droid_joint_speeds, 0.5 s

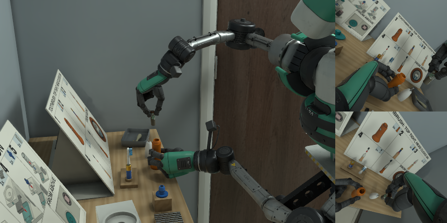R joints 119 64 -107 116 65 -77 57, 521 -259 164, -6 -16 -98, 100 -9 -5, 6, tips 15 30 124, 24 52 125, 7 51 126, -10 43 56, -22 42 51. L joints 36 7 -70 94 -43 -52 156, 506 -190 53, 50 -84 -21, -86 -52 0, 20, tips 18 -26 124, 26 -61 126, 5 -61 125, -10 -43 56, -22 -42 51. Torso joints 225. Base. Camera 536 848 562, -6 -94 -34, -100 6 -1

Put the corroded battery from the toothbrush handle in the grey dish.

[-0.05, -0.15, -0.31, -0.46, -0.37, -0.26, -0.09, 1.00, 0.000, 0.004, -0.002, 0.000, -0.002, -0.001, 0.000, 0.000, 0.000, 0.000, 0.000, 0.000, 0.000, 0.000, 0.000, 0.00, 0.00, 0.00, 0.01, 0.01, -0.01, -0.01, 0.95, -0.003, 0.000, 0.000, 0.000, 0.000, 0.000, 0.000, 0.000, 0.000, 0.000, 0.000, 0.000, 0.000, 0.000, 0.000, -0.003, 0.000, 0.000, 0.000]
